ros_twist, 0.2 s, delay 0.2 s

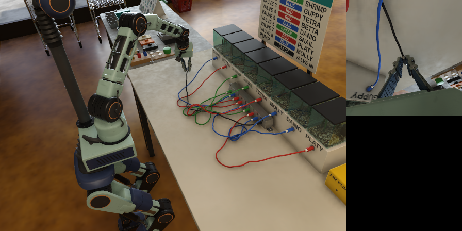R 540 421 69, 17 30 -94, -88 48 0, 13. Base. Camera 61 -988 929, 19 75 -63, 94 -32 -10

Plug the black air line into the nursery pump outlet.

twist: {linear: {x: -0.137, y: -0.053, z: 0.007}, angular: {x: 0.00, y: 0.00, z: 0.00}}
gripper: {position: 0.000}
cmd_vel: {linear: {x: 0.000, y: 0.000}, angular: {z: 0.00}}
